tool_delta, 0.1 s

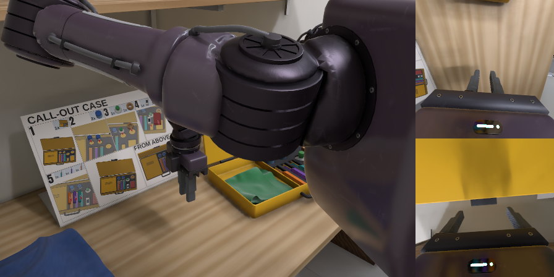R 189 258 1016, -46 50 73, -84 0 -54, 100. L -49 464 656, 0 100 0, 54 0 -84, 23. Base. Camera 1365, 0 44 90, 100 0 0

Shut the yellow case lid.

R500499505 L500500500500500500500 B500500500
